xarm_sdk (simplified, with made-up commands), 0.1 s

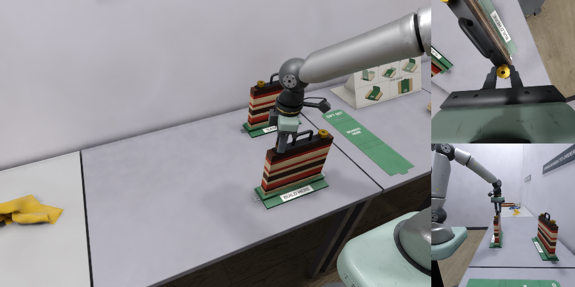R 407 230 226, 0 0 -100, -88 47 0, 27. Camera -69 631 777, 68 -28 -68, -39 -92 -1
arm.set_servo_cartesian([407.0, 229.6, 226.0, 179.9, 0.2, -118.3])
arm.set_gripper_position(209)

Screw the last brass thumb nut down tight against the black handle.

arm.set_servo_cartesian([406.7, 229.6, 226.1, 179.9, 0.1, -144.3])
arm.set_gripper_position(1)
